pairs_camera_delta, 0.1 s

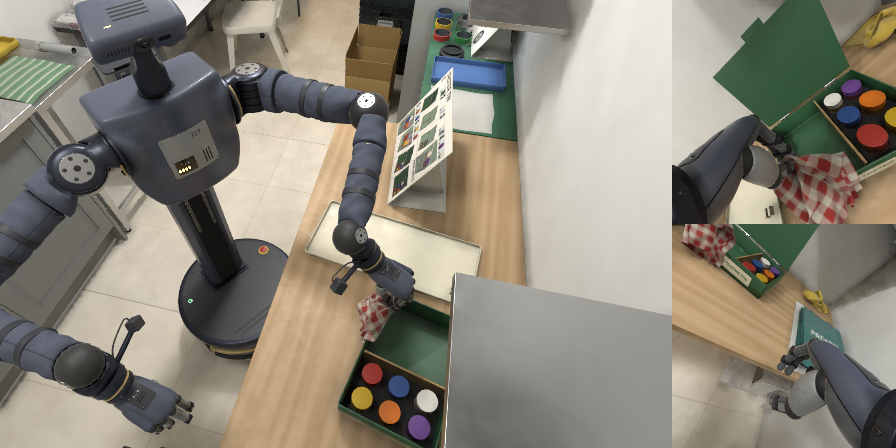R -335 379 798, 1 59 81, 92 32 -24, 36, tips 15 21 125, 24 72 126, 6 72 125, -10 40 66, -21 38 59. L 137 189 898, 11 62 77, -89 -28 35, 0, tips 14 -35 123, 23 -48 125, 6 -47 125, -10 -43 56, -22 -42 51. Base. Camera 1002, 0 -59 -81

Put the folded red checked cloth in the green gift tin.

R: position x=+0 y=+0 z=+0 grip=-1 thumb thumb_x=+0 thumb_y=+0 thumb_z=+0 index index_x=+1 index_y=+1 index_z=+1 ring ring_x=+0 ring_y=+0 ring_z=+0 little little_x=+0 little_y=+1 little_z=-1 | L: position x=+28 y=+28 z=+16 rotation rx=-1.5 ry=+1.8 rz=-1.3 thumb thumb_x=+4 thumb_y=-29 thumb_z=-13 index index_x=-6 index_y=+15 index_z=-7 middle middle_x=-2 middle_y=+14 middle_z=-9 ring ring_x=+0 ring_y=+1 ring_z=+1 little little_x=+1 little_y=+0 little_z=+1 | base forward=+0 left=+0 turn_left=+0.0
